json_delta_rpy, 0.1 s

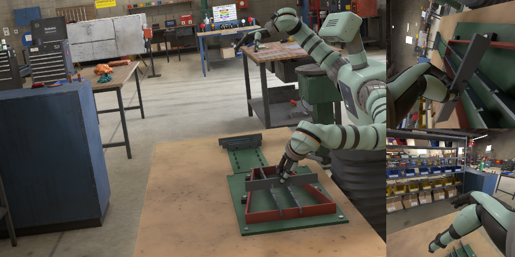R 503 -42 431, 54 51 -67, 75 -66 10, 81, tips 13 -10 103, 18 89 104, 3 90 105. L 461 547 95, 43 -2 -90, -7 100 -6, 1, tips 13 -33 104, 17 -47 105, 4 -47 105. Base. Camera 587 1932 646, 8 -96 -25, -99 -5 -13

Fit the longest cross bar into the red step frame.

{"left": {"position": {"x": -2.0, "y": 11.2, "z": -4.6}, "grip": 0.00}}
